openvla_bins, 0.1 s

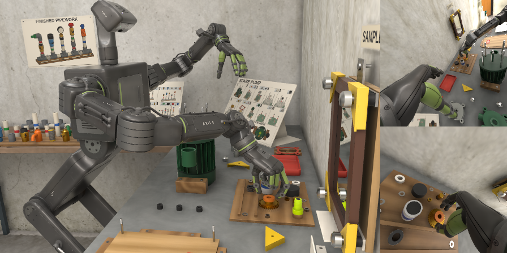R 227 187 978, 5 96 26, 88 9 -47, 41, tips 15 18 124, 23 74 125, 6 74 125, -10 40 66, -22 39 60. L 152 -207 1360, -4 100 2, -57 -4 82, 96, tips 15 12 123, 21 -106 124, 4 -106 125, -13 -107 122, -28 -104 102. Base. Camera 487, -5 -97 -25

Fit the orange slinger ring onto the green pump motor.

128 131 129 128 127 128 106 128 130 128 128 126 128 128 126 128 128 128 128 128 128 128 128 128 128 128 128 128 255 128 128 128 128 128 128 128 128 128 128 128 128 128 128 128 128 128 128
